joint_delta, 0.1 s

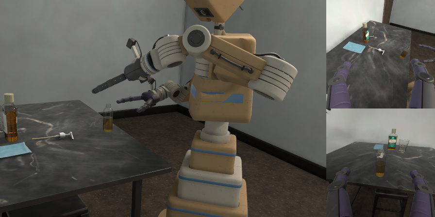R joints 29 21 -75 123 16 -40 113, 363 78 94, 60 78 -20, 79 -61 0, 126, tips 0 -74 146, 0 74 147. L joints 96 130 -65 136 -45 30 -168, 302 433 258, 77 -40 -50, -39 -91 13, 126, tips 0 75 146, 0 -74 147. Torso joints 365. Camera -30 1351 460, 19 -95 -27, -98 -21 6

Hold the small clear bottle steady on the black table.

R500501500502500499500500t500500500i500500500
